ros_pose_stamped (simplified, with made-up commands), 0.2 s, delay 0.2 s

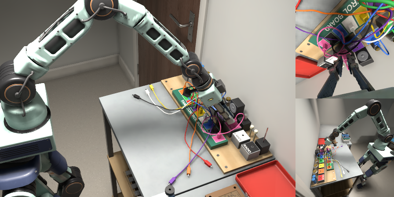R 716 -126 91, 53 -19 -82, 33 94 0, 17. Base. Camera 159 -909 1009, 22 71 -67, 95 -30 0
pose: {position: {x: 0.7164, y: -0.1262, z: 0.0911}, orientation: {x: 0.162, y: 0.941, z: -0.049, w: 0.292}}
gripper: {position: 0.0169}
base: {forward: 0.0000, left: 0.0000, turn_left: 0.000}

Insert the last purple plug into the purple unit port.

pose: {position: {x: 0.6809, y: -0.1200, z: 0.1422}, orientation: {x: 0.111, y: 0.971, z: -0.063, w: 0.202}}
